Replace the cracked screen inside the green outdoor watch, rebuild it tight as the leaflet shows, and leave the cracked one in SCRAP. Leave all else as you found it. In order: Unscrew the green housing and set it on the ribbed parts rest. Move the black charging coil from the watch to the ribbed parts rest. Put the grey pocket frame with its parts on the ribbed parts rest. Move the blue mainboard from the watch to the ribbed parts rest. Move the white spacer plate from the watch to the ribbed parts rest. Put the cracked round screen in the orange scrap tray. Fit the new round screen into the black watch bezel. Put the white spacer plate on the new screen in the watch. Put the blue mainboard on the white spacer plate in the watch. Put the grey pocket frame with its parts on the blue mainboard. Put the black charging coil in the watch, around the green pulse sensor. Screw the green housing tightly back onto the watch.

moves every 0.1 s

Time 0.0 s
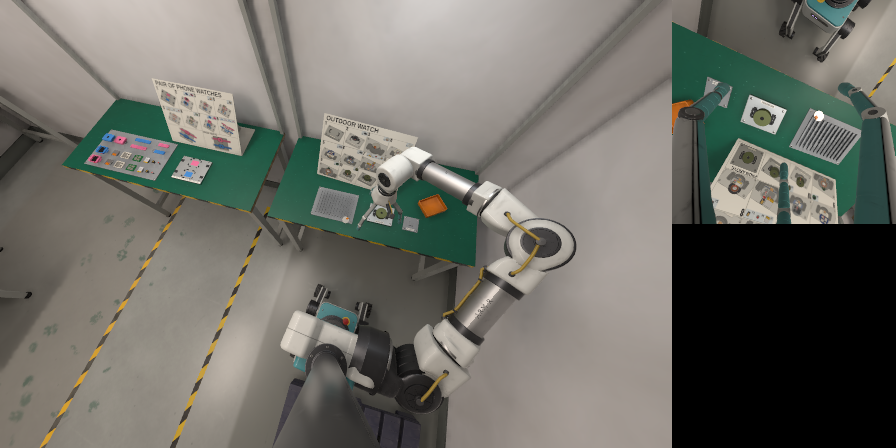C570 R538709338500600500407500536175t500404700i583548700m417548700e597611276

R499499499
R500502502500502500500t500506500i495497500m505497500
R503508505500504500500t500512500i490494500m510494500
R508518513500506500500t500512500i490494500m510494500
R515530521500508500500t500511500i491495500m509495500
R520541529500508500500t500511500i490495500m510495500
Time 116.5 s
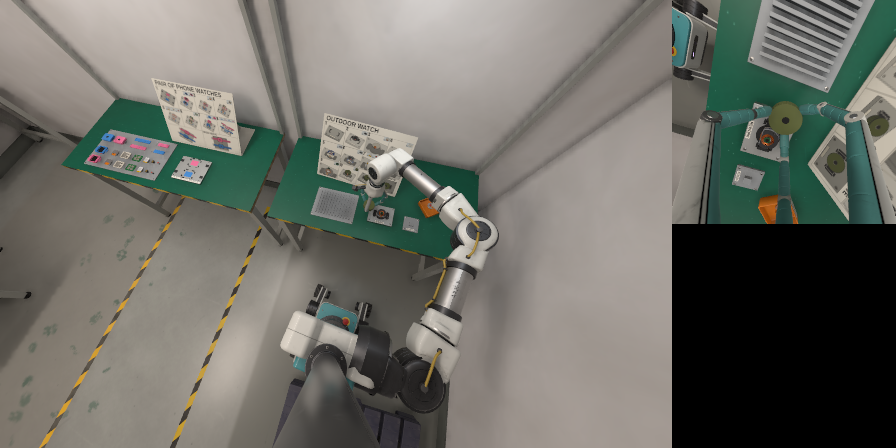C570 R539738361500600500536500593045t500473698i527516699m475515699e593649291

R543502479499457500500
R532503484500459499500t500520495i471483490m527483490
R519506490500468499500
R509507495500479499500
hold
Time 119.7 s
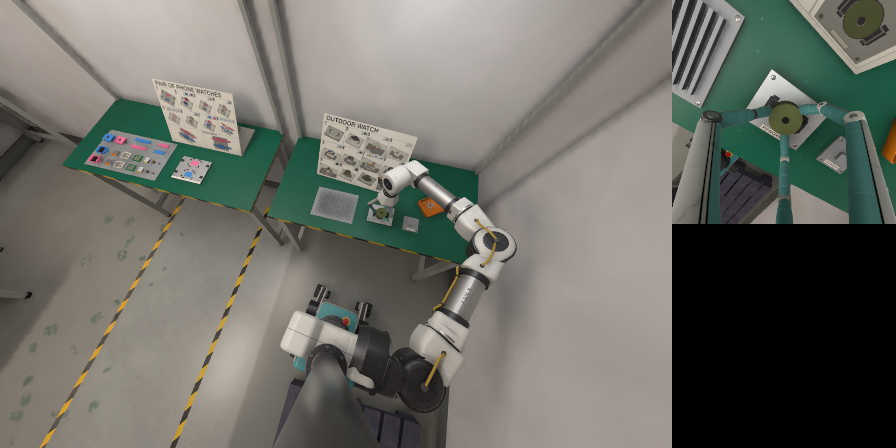C570 R551746355500600500597500475045t500473699i527516699m476515699e601651286

R498500501500570500500
R499500501500570500500
R499500501500570500500i459476482m539475482
R499500501500570500500
R499500501501569500500e499498501
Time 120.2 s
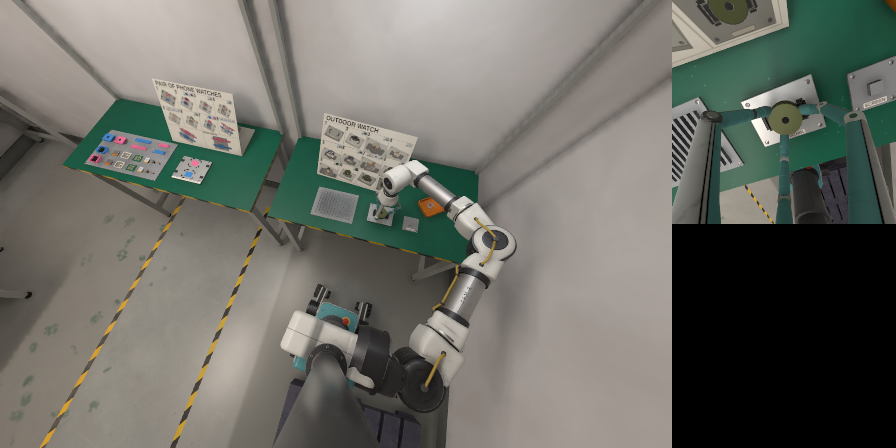C570 R551746356500600500531500405044t500473699i527516699m476515699e601650286

R499500500501569500500
R500500500500570500500
R500500500500570500500e499495500
R500500500500570500500t501531490i458477482
R500500499500570500500
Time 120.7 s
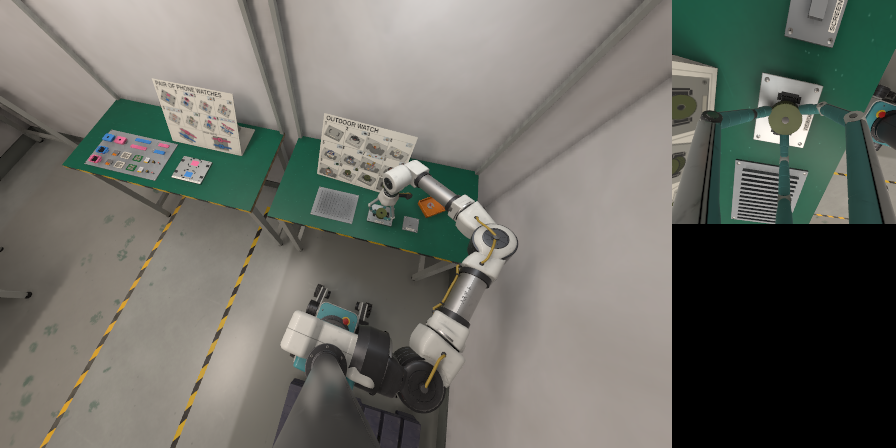C570 R551746356500600500438500422044t500473699i527516699m476515699e600647286

R500500499500570500500
R500500499500570500500
R500500499500570500500
R499500498500570500500e498494501
R499500498500570500500
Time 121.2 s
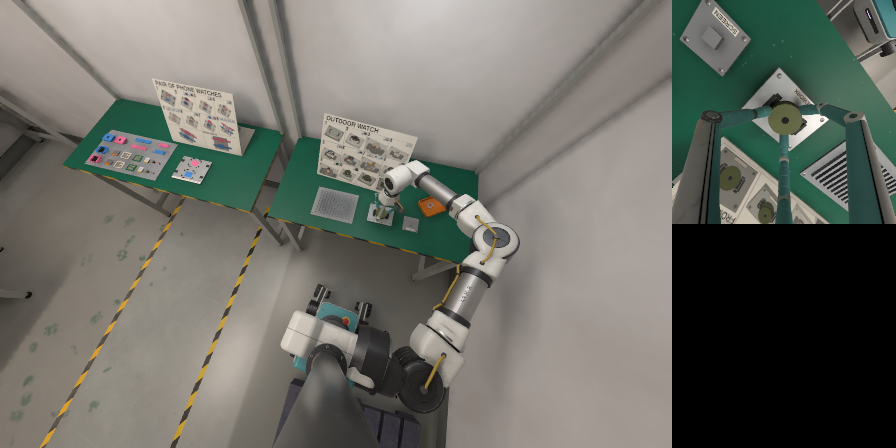C570 R552746356500600500401500510044t500473699i526516699m475514699e600645286

R499500498500570500500
R499500498500566500500t501524493i468481488m530482488
R499500498500548500500t500508498i489493497m511494497
Rt500499500i501500500m500501500
Rt500499500i501501500m499500500
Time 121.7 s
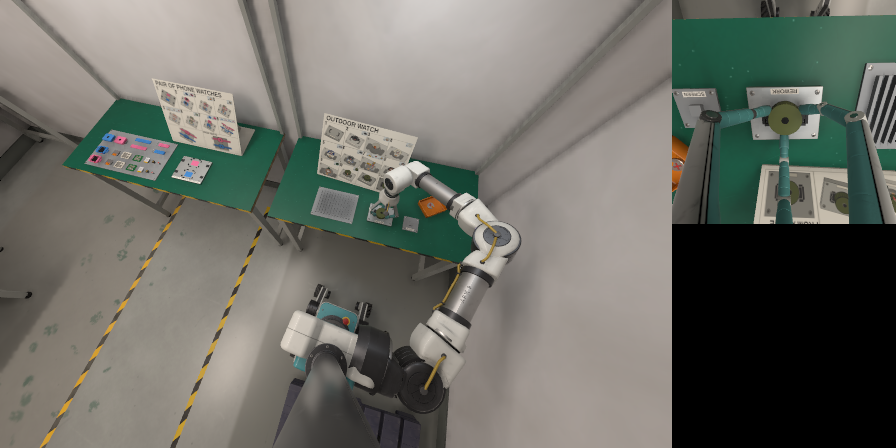C570 R552746356500600500431500573048t500471699i528516699m474516699e600643286

Rt500498500i501501500m499500500
Rt500498500i501501500m499500500
Rt500494500i504502500m496502500
Rm495502500
hold
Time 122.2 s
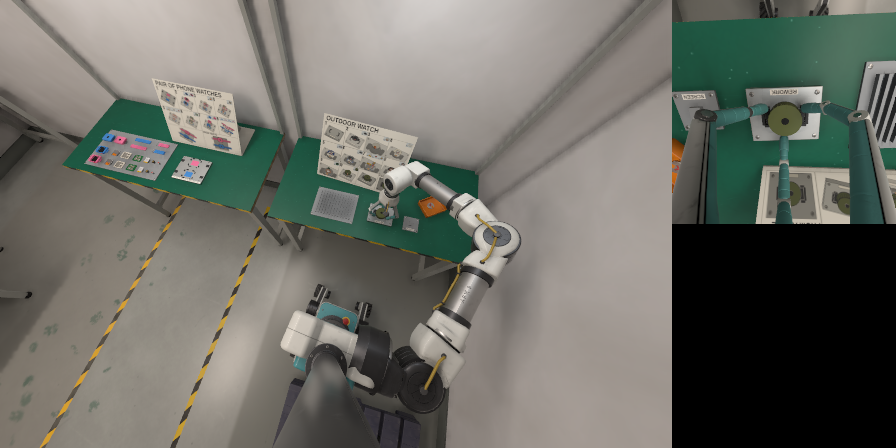C570 R552747355500600500432500573059t500465699i531519699m469518699e600643286

Rt500498501i500500501m498501501
R499498500500499500500
R498497500500492500500
R497497500500483500500m501500500
R497497500500465500500
R498498500500448500500
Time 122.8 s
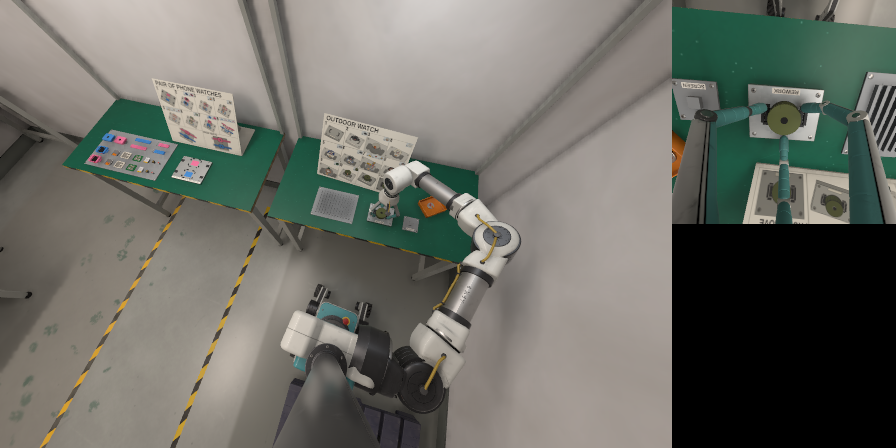C570 R552746355500600500420500560060t500463700i531519700m468518700e600643286

R499498500500437500500
R499499499500432500500
R499499499500431499500e501506500
R498499499501430500500
R498499499501430500500
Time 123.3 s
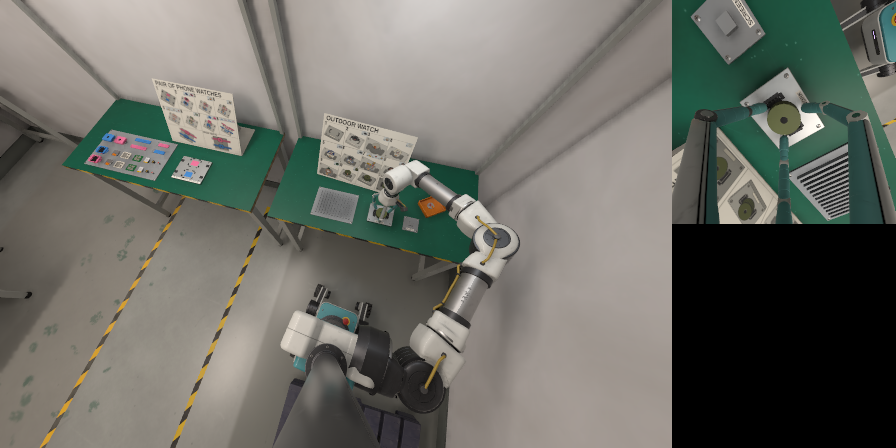C570 R551746355500600500404500471060t500463700i531519700m468518700e600646286

R499499499500430500500
R499499499500430500500
R499499500500430500500e500504500
R499499500500430500500
R499498500501430500500
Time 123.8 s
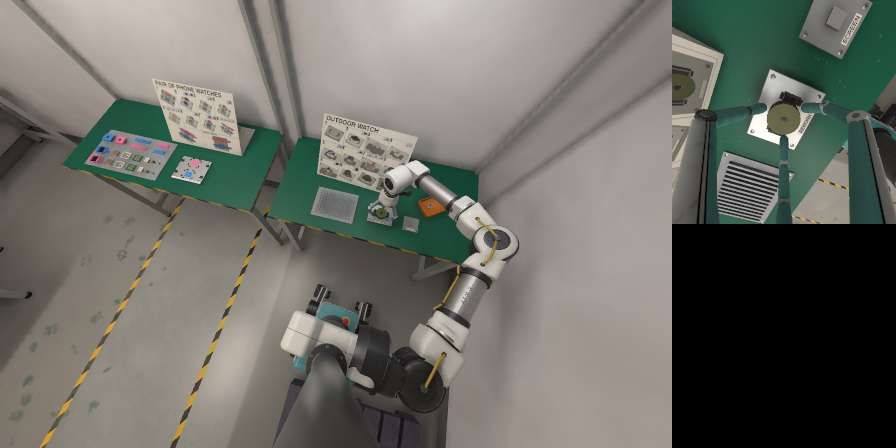C570 R551746355500600500473500404060t500463700i531519700m468518700e601648286

R498499499501430500500
R499499499501430500500
R499499499500430500500
R499499499500430500500
R499499500500430500500
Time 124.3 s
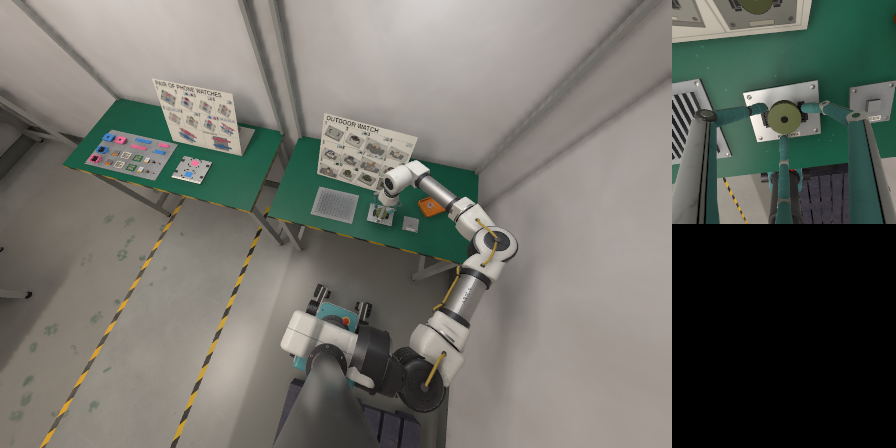C570 R551746355499600500566500425060t500463700i531519700m468518700e602650285

R499499500500430500500e500503500
R499499499500430500500
R499499499501434500500
R499499499501452500500
hold
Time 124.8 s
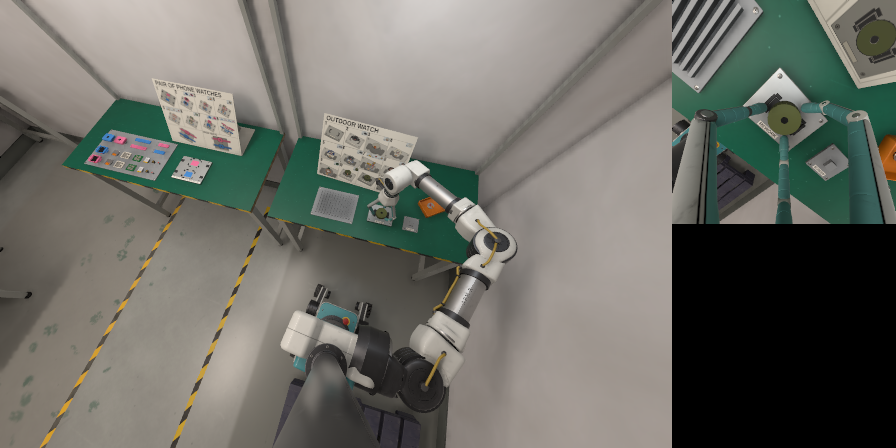C570 R551746355499600500600501509060t500463700i531519700m468518700e602651285

hold
hold
hold
hold
Rt500506500i496497500m505497500
hold
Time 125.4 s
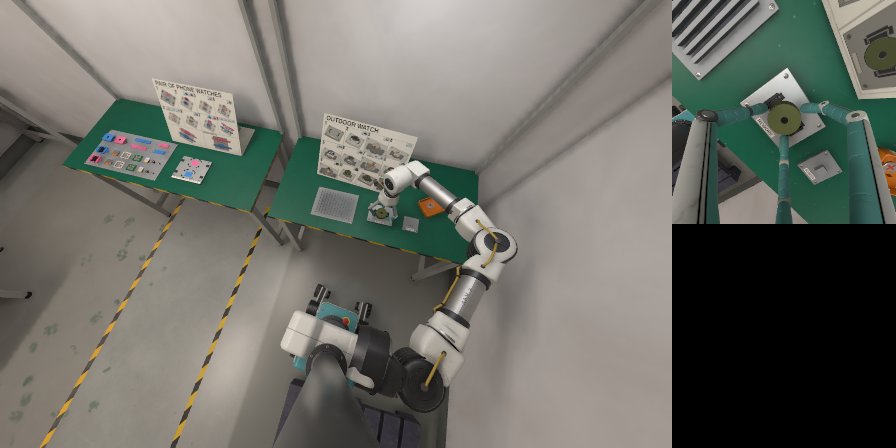C570 R551746355499600500599501517055t500467700i529517700m471517700e602651285

Rt500506500i496497500m505497500
Rt500506500i495497500m505497500
Rt500506500m501500500
Rt500507498i492495498m508495498
Rt500519494i476486492m524486492
Rt500530489i462478484m539477484
R499498500500504500500t500533488i458476481m543476481
R499498500500511500500
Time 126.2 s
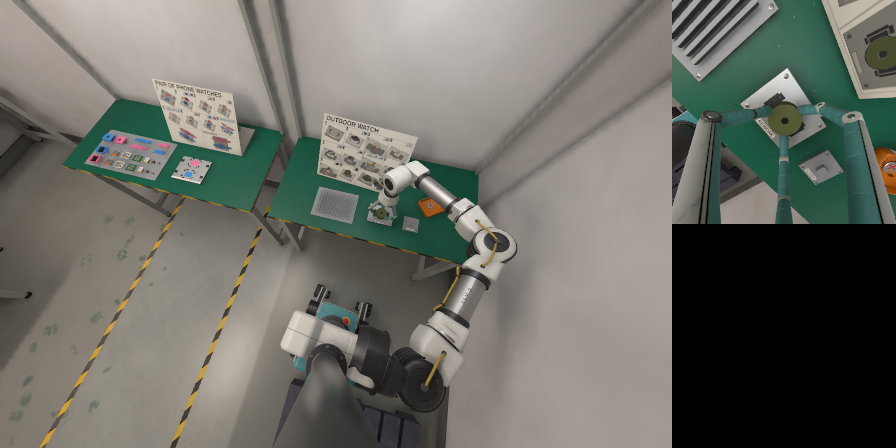C570 R551746355499600500599501515044t500473699i526515699m474515699e602652285

R500498500500526500500
R500498500500545500500t500531489
R500498499500559500500
R500498499500567500500e499496501
R500498499500570500500
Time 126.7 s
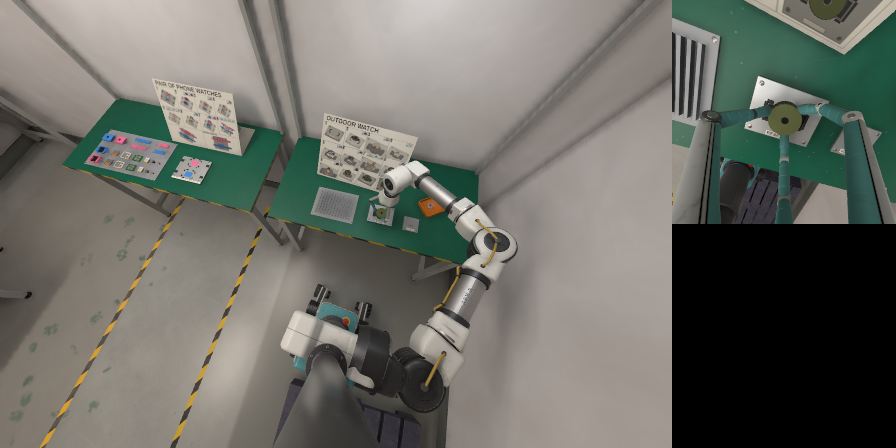C570 R551746355500600500586500448044t500473699i526514699m475515699e602651285

R500498499500571500500
R500499499500572500500i457478482m541476482
R500499499500572500500
R499499499500572500500e498496501
R499499498500571500500
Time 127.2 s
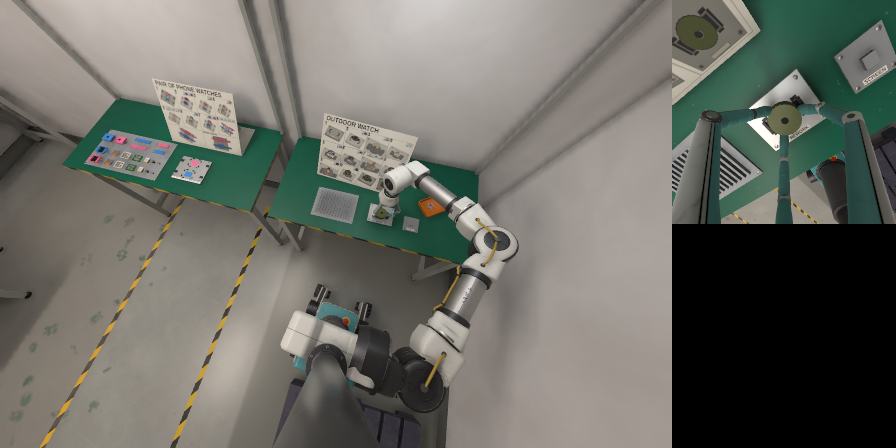C570 R552746356500600501501501400044t500473699i526515699m475515699e602649285

R499499498500571500500
R499499498500571500500
R498499498500571500500
R498499498500571500500e497495502
R498499498500571500500i458479481m542476481
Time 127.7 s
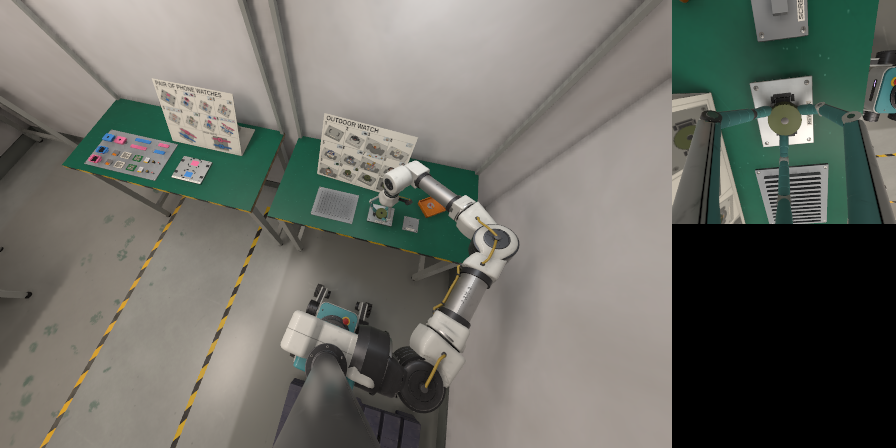C570 R552746356500600500416500446044t500473698i526515699m475515699e601647286

R498500498500571500500
R497500499500564500500
R497499499500551500500
R497499499500538500500
R497499499500531500500
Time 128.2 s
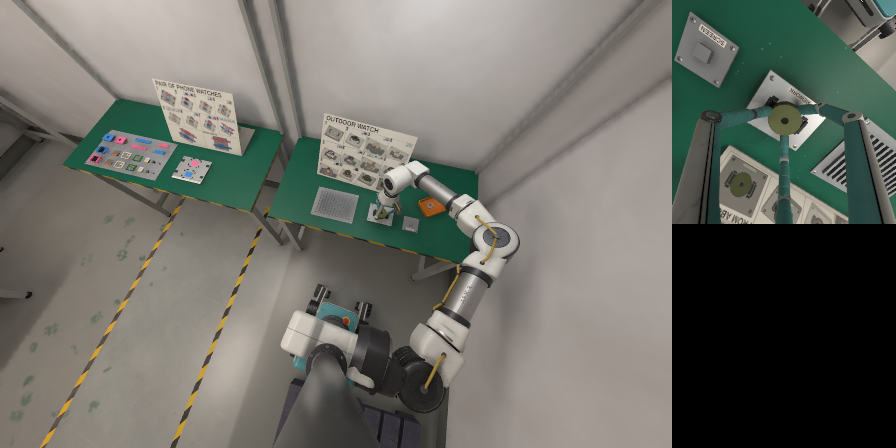C570 R552747356500600500402500521044t500473698i526514699m475515699e600645286

R497499499500528500500
R497499499500528500500
R497500499500528500500i456481482e497496502
R497500499500528500500i455483482m539474482
R497499499500523500500
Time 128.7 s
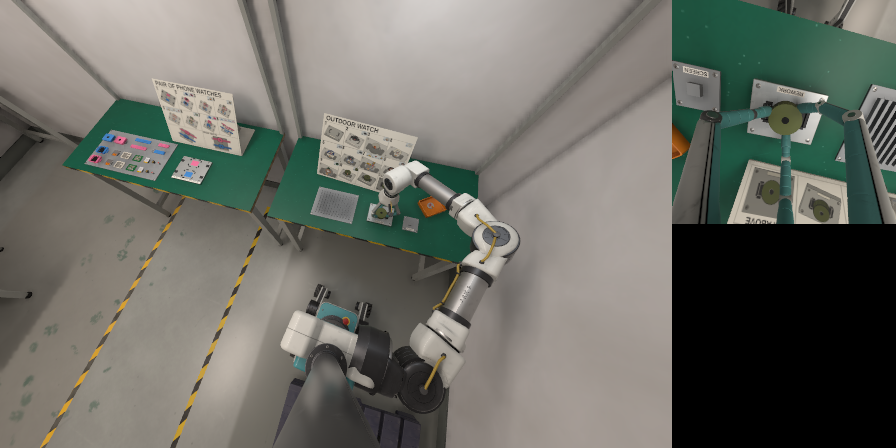C570 R552746356501600500417500556044t500473698i528512699m477517699e599643287

Ri454484482m538472482
Rt500530490i452486482m536470482
R496499499500503500500i451488481m534468482
hold
Ri450490481m533467482
Rt500523493i464486488m526474488
Rt500508498i486497497m509491497
Rt500499500i501500500m500501500
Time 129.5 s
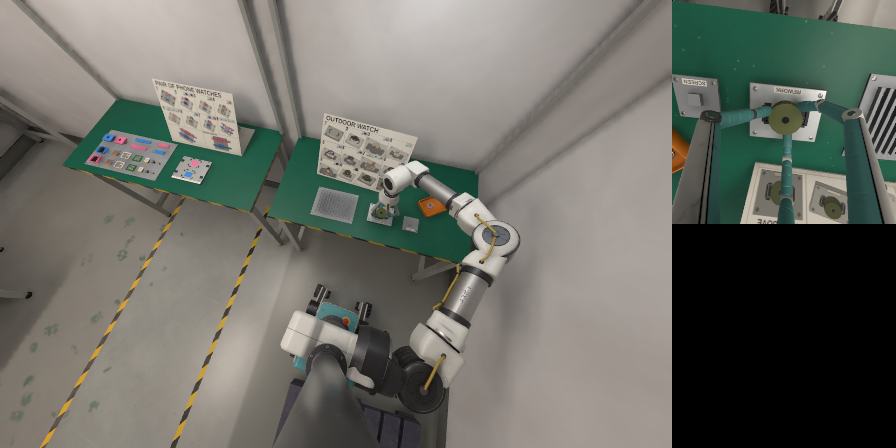C570 R552746356501600500422500563045t500472698i529510699m479519699e599643287

Rt500499500i501502500m499501500
Rt500499500i501502500m498501500
Rt500499500i501502500m498500500
Rt500495500i504504500m494502500
R498499499t500491500i504506500m491501500
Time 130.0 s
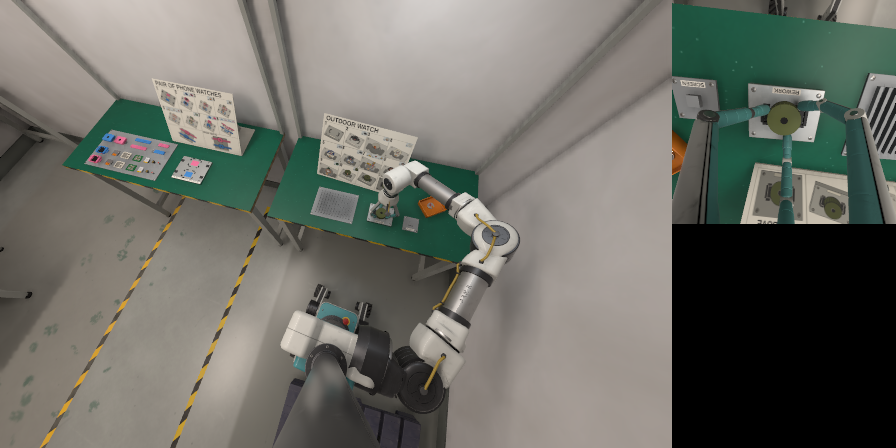C570 R551746355500600500423500564053t500468699i532513699m475521699e599643287

Rt500491500i503506500m492500500
Rt500495500m495499500
Rt500499501
R499494500t500501501m499499501
R499488499i500501500
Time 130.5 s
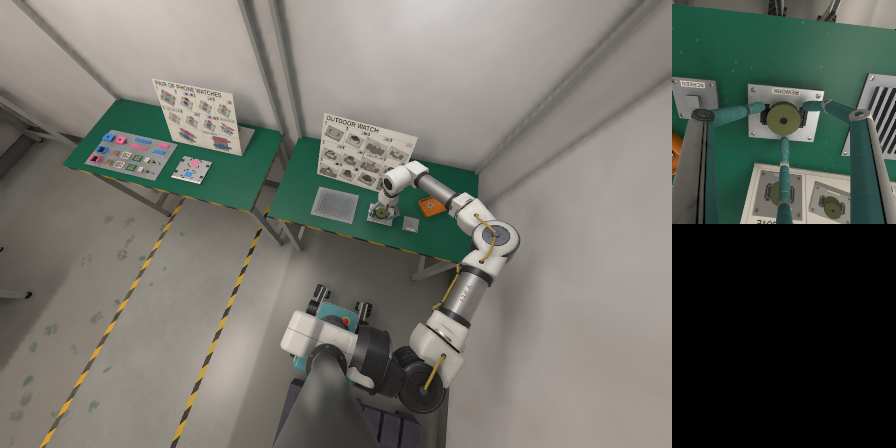C570 R551746355500600500423500564066t500460700i535519699m466520700e599643287

R499476499
R499467496t500497500i502502501m497501500
R497457492t500491500i507505501m492504500
R496451486t500486500i512507501m488507500
R494451483t500486500i512507500m488507500
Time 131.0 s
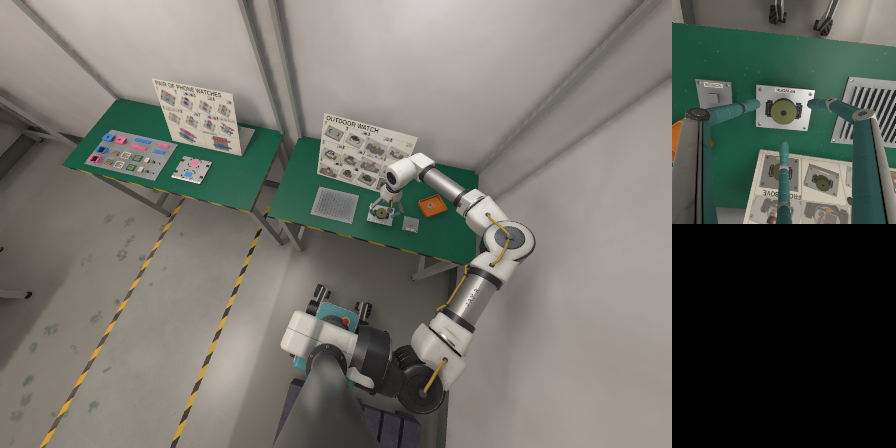C570 R551731353500600500423500564088t500449700i543525700m457525700e601635284

R495456483
R496466487
R496476491
R497486494
hold
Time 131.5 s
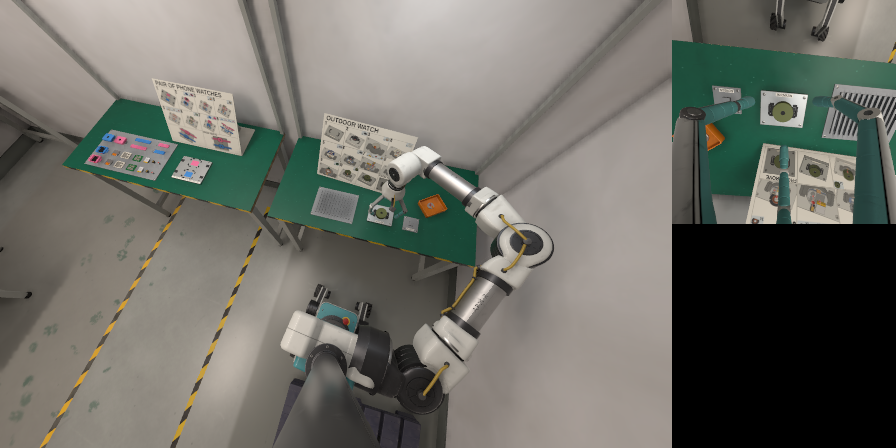C570 R550720348500600500423500564099t500443700i548528700m452528700e603628280

hold
hold
hold
hold
hold
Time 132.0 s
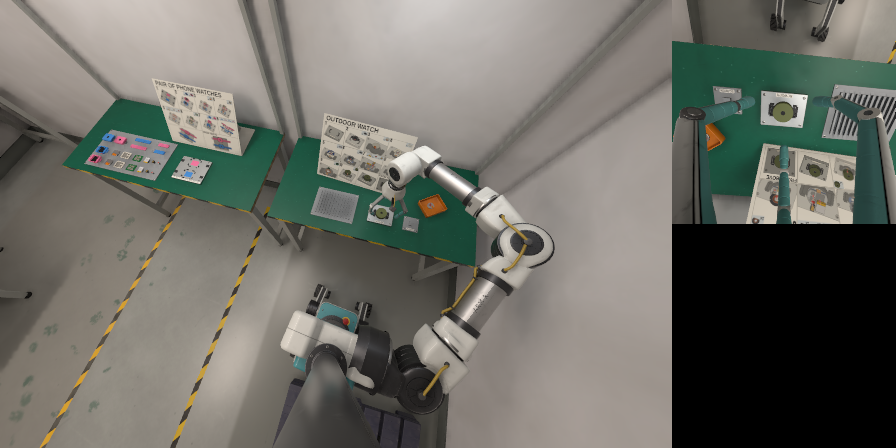C570 R550719348500600500423500564099t500443700i548528700m452528700e603628280

hold
hold
hold
hold
hold
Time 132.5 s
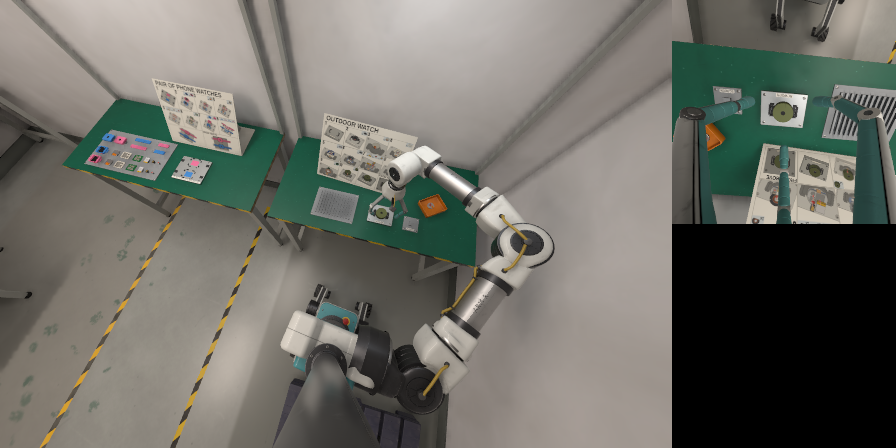C570 R550719348500600500423500564099t500443700i548528700m452528700e603628280

done
